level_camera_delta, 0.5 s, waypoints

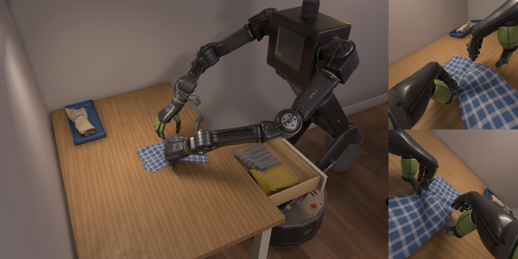R -133 837 1080, 0 100 -3, -85 -1 -52, 54, tips 15 12 125, 21 81 126, 4 82 125, -13 82 122, -28 84 109. L -111 865 967, -8 91 42, 99 11 -5, 1, tips 15 -29 124, 21 -45 124, 4 -45 125, -13 -47 122, -28 -49 109. Base. Camera 1672, -2 60 80, 100 4 0

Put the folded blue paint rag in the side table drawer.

R505513486503508501499t500500500i500500500m500500500r500500500l500500500 L502498500514509502499t502480494i499509497m501504498r500499499l500500500 B500500500
